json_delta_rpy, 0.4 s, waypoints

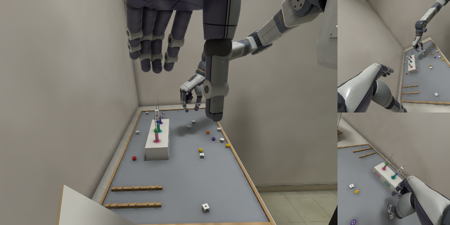R 422 -300 145, -2 9 -100, 98 21 0, 13, tips 15 27 124, 15 66 126, 7 44 74, -10 41 66, -21 39 59. L 479 151 363, 11 -23 -97, -40 88 -26, 96, tips 15 12 123, 21 -106 124, 4 -106 125, -13 -107 122, -28 -104 102. Base. Camera 493 349 408, 3 -92 -39, -100 -1 -7

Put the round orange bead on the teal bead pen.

{"right": {"position": {"x": -72.8, "y": -18.8, "z": -79.8}, "rotation": {"roll": 0.0, "pitch": 0.1, "yaw": 1.9}, "thumb": {"thumb_x": 0.0, "thumb_y": 0.1, "thumb_z": 0.0}, "index": {"index_x": -0.1, "index_y": -0.2, "index_z": 0.0}, "middle": {"middle_x": 0.0, "middle_y": 0.1, "middle_z": 0.2}, "little": {"little_x": 0.2, "little_y": 0.0, "little_z": 0.1}}, "left": {"position": {"x": -0.5, "y": -0.3, "z": 0.2}, "rotation": {"roll": 0.1, "pitch": 0.0, "yaw": 0.0}}, "base": {"forward": 0.0, "left": 0.2, "turn_left": 0.0}}
